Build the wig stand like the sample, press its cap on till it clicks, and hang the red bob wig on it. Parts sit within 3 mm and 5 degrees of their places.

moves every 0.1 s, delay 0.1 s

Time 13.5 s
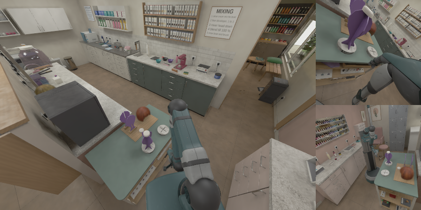C543 R523727331499600500486500599096t515488623i521606624m504606625e525597347 E492543

hold
B500500496
B500500487
B500500473
R501500500 B500500459
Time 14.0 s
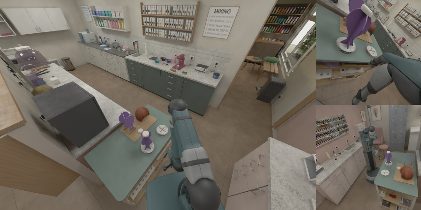C543 R523727331499600500486500599096t515488623i521606624m504606625e524597347 E492543

B500500446
B500500437
B500500430
B500500426
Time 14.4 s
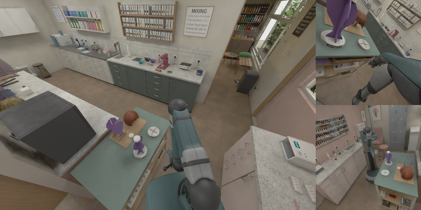C543 R523727331499600500486500599096t515488623i521606624m504606625e522597347 E492543

R501500500 B500500423
B500500424
B500500427
B500500432
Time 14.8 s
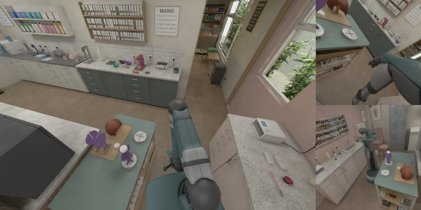C543 R523727331500600500486500599096t515488623i521606624m504606625e522597347 E492543

B500500440
B500500450
R500500500 B500500463
B500500476
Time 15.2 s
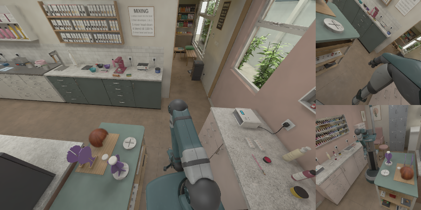C543 R523727331499600500486500599096t515488623i521606624m504606625e523597347 E492543

R499500500 B500500490
B503500504
B509500520
B516500536
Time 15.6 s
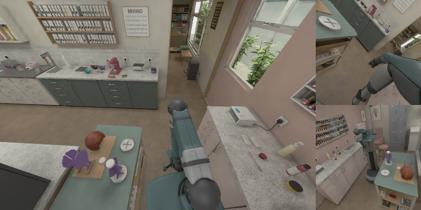C543 R523727332499600500486500599096t515488623i521606624m504606625e525597347 E492543

R499500501 B522501549
B527501560
R499500500 B531502568
B533502573
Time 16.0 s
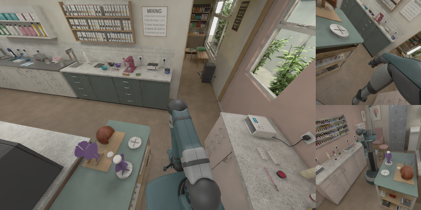C543 R523727331499600500486500599096t515488623i521606624m504606625e527597346 E492543

B534502575
B534502573
B532502569
B528502561
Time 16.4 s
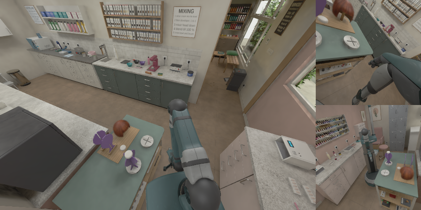C543 R523727331499600500486500599096t515488623i521606624m504606625e527597345 E492543

B523501551
B518501537
B511501523
hold
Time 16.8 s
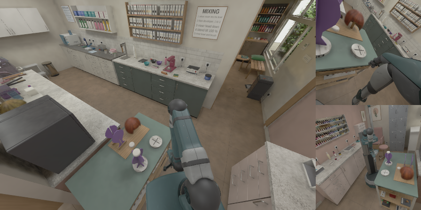C543 R523727331499600500486500599096t515488623i521606624m504606625e526597346 E492543

R501500499
R501499499
hold
hold
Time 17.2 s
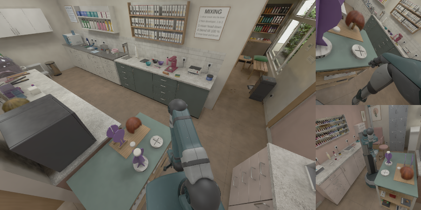C543 R523727332499600500486500599096t515488623i521606624m504606625e524597347 E492543

hold
hold
hold
R500505500e500505500
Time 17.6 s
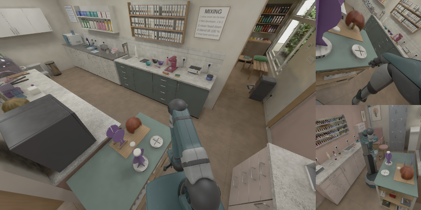C543 R523727331499600500486500599096t515488623i521606624m504606625e525597347 E492543

R500514500e500514500
R500521500e500521500
R500525500e500526501
R500526500e500527502
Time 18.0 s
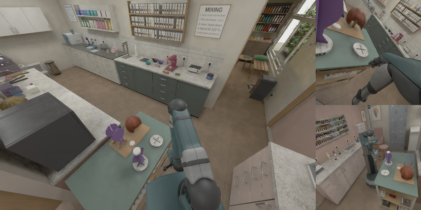C543 R523727331499600500486500599096t515488623i521606624m504606625e525596347 E492543

R500522500e500522501
R500519500e500519500
R500518500e500518500
R500516500e500516499
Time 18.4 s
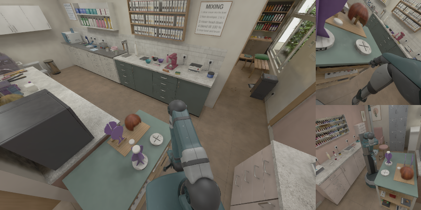C543 R523729331499600500486500599096t515488623i521606624m504606625e524598347 E492543

R500510500e501509498
hold
hold
hold
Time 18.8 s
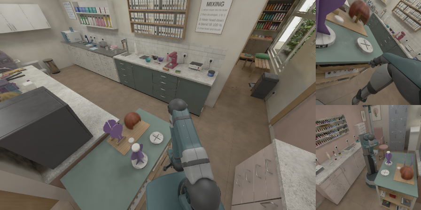C543 R523726331499600500486500599096t515488623i521606624m504606625e525597347 E492543

hold
R499501501t500501500i500499500m500499500
R493501506500498500500t500512501i500488501m500488500
R485501513500495500500t500511501i500487501
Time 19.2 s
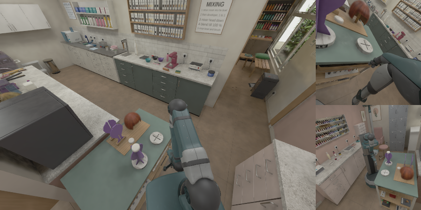C543 R523727332499600500486500599096t515489623i521604625m504606625e524597347 E492543

R474496523500491500500t500514501i500487501m500488500
R465490530500489500500t500513500i500488500m500488500
R461481532500489500500t500513500i500489500m500488500
R460475531500489500500t500512500i500490500m500488500
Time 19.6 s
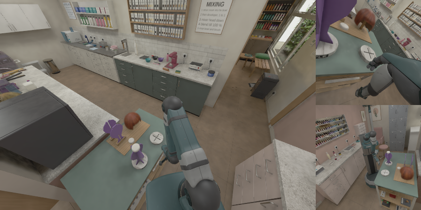C543 R511724342500600499473500596067t515506625i521587626m504589625e517589343 E492543

R460470528501490500500t500512500i500489500m500488500
R461468525501491500500t500510500i500488500m500488500
R461466523500491499500t500509500i500489500m500488500
R460465521500491499500t500504500m500495500
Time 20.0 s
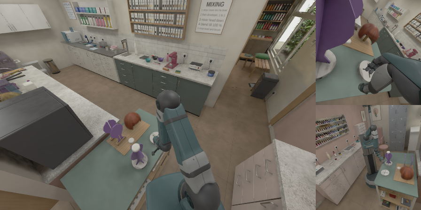C543 R495712354501600500459500591039t515519624i521573626m504574625e510573331 E492543

R459465519501491500500t500503500m500496500
R458466518501491500500t500500499m500499500
R457467517501491499500t500505499i500496499m500497499
R456467516501491499500t500502500i500500499m500499500
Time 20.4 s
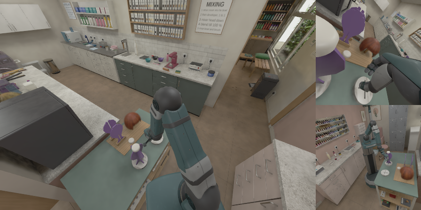C543 R478697363502600501448500585031t515523624i521568626m504569625e507560320 E492543

R455468514501492500500t500505499i500497499m500498499
R454470513500492500500t500500501i500502500m500501500
R453471513501492499500
R452473513501492499500
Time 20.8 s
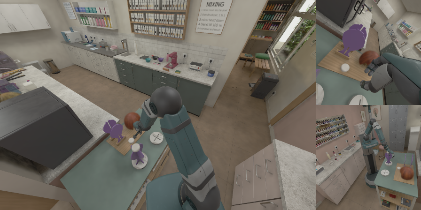C543 R459684369503600503437500578026t515526624i521566625m504568625e505555312 E492543

R451475512501492500500
R450477511501492500500
R448480510501492499500
R447482510501493500500
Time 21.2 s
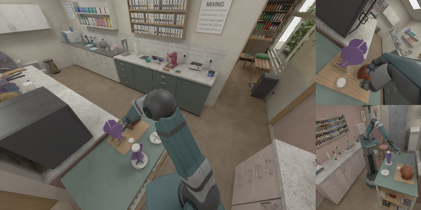C543 R438673375504600504429500570028t515525625i521568625m504569625e500556309 E492543

R446485511501493500500
R446488511501493500500
R445492510501493500500
R445496509501494500500
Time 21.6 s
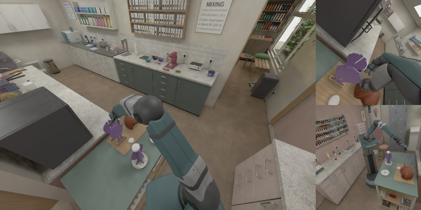C543 R416667380505600506422500562028t515525625i521568625m504569625e491563311 E492543

R446503509501495500500
R449511509501495500500
R459519508501496500500
R471524507501497501500
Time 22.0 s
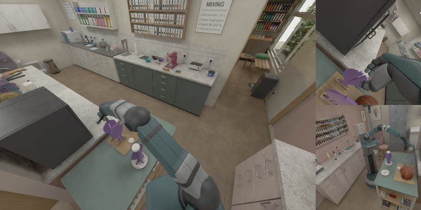C543 R394670384506600507417501555028t515525625i521568625m504569625e480579315 E492543

R485523505
R494518502
R498509501
R500503500
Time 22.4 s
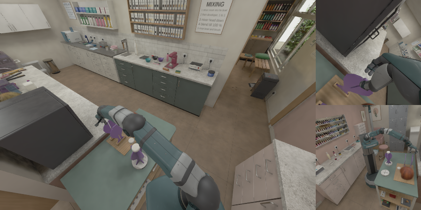C543 R387678386505600507416500554028t515525625i521568625m504569625e475592317 E492543

hold
hold
R500508501t500505499i500497500m500496500
R500516502
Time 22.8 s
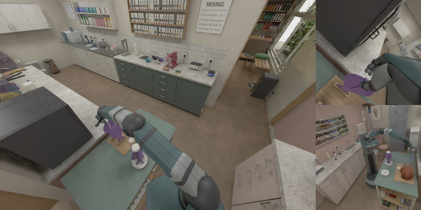C543 R387679386505600508416500554028t515525625i521568625m504569625e474593317 E492543

R501523502500500500500i500496500m500496500
R501525502t500504499i500499500m500500499
R501523502t500500501i500499500m500499500
R501517502t500504499i500497499m500499500
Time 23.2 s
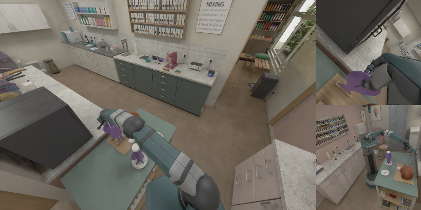C543 R388689387505600508416500554019t515531624i521564625m504565624e473599318 E492543

R501509501t501510497i500493498m500496499
Rt500502499i500499500m500501500
Rt500505499i500498500m500499500
Rt499498502i500500501m500497501
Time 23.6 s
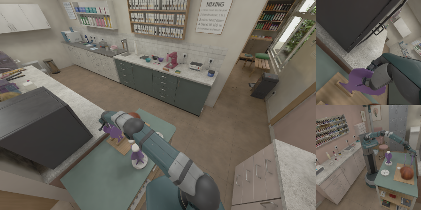C543 R388692387505600508416500554011t516536622i521561624m504563624e473602319 E492543

Ri500498501m500497501
Rt500499502i500498501m500496501
Rt500502501i500497501m500495500
Rt500504500i500495500m500495500
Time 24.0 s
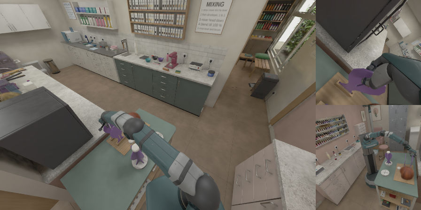C543 R388692387505600508416500554010t515535624i521559625m504560626e473602319 E492543

Rt500505500i500494500m500494500
Rt500505500i500494500m500495500
Rt500502499i500498499m500499499
Rt501509497i500495497m500498498
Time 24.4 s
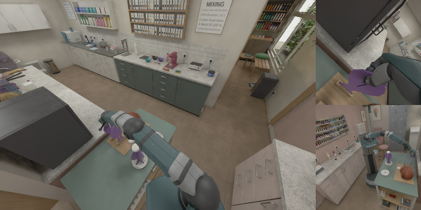C543 R388692387505600508416500554003t515537625i521555627m504555626e473602319 E492543

Rt502516494i499491496m500496497
Rt502519492i499488495m500494497
Rt502518493
Rt502518493i499487495m501493497
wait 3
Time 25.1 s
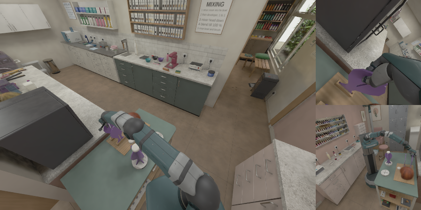C543 R388692387505600508416500554001t515539624i522554626m505555625e473602319 E492543

hold
hold
R501499500
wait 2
R500499500
R500498500
R500492500500500500500
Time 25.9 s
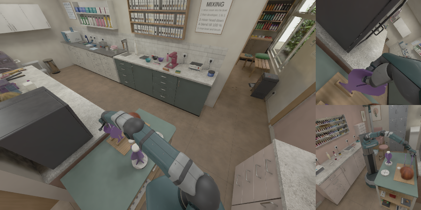C543 R388692387505600508416500554001t515539624i522554626m505555625e473602319 E492543

R500484500
R501477500
R501474500
R501473499
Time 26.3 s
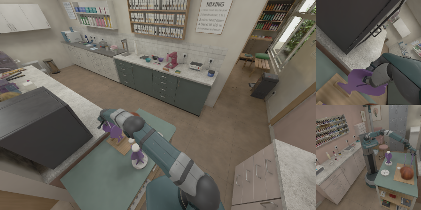C543 R388685387505600508416500554001t515539624i522554626m505555625e474598318 E492543

R500475497
R498478486500498500500
R496482473500496499500
R494483460501493499500
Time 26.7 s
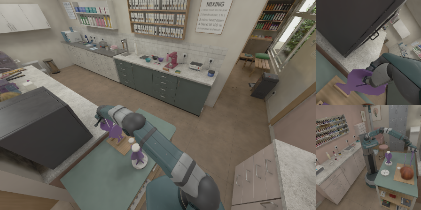C543 R387675383505600508415500553001t515539624i522554626m505555626e475590316 E492543

R493486451501492499500
R494490446501491499500
R495495445501491499500
R497500445501491499500
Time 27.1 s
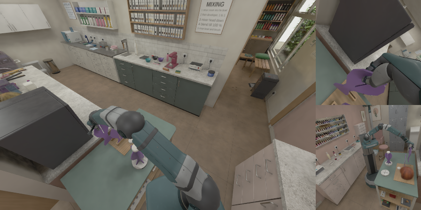C543 R385670363505599510409500542001t515539624i522554626m505555626e475578307 E492543

R500503445501490499500
R503505445501490499500
R506506444501490499500
R507506444501490499500
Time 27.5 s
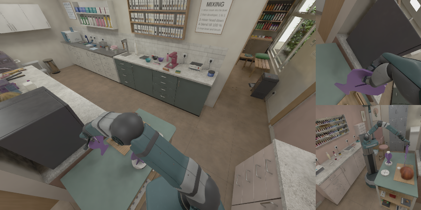C543 R385672340504599513404500528001t515539624i522554626m505555626e476569297 E492543

R508504445501490499500
R508503446501490499500
R509502447500490499500
R508501452500491499500
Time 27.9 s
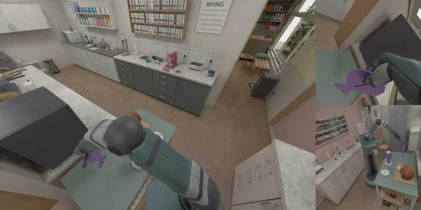C543 R388674317503599515401501514001t515539624i522554626m505555626e477563288 E492543

R507499459500493499500
R505499470500495500500
R503499480500496500500
R502500490
